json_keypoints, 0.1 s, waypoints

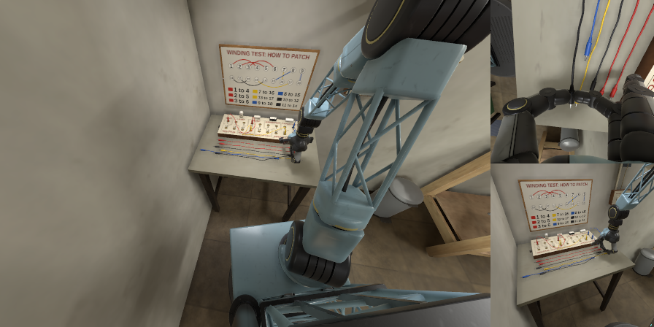R 552 -134 66, 4 2 -100, 99 -11 4, 2, tips 0 -15 157, 30 104 173, 0 11 159, -30 98 174. Base. Camera 12 195 787, 58 -7 -81, -12 -99 0
{"arm": {"points": [547.4, -136.6, 185.8, 540.9, -132.8, 65.5, 563.1, -135.3, 66.3], "thumb": [0.0, -14.8, 156.6], "index": [30.3, 103.9, 172.8], "middle": [0.0, 10.8, 159.1], "ring": [-30.3, 98.0, 174.4]}, "base": [0.0, 0.0, 0.000]}

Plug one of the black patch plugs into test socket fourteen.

{"arm": {"points": [588.6, -113.9, 203.1, 578.7, -92.3, 85.0, 596.5, -83.5, 86.8], "thumb": [0.0, -0.9, 149.6], "index": [30.3, 108.7, 169.8], "middle": [0.0, -10.9, 144.6], "ring": [-30.3, 95.6, 176.1]}}
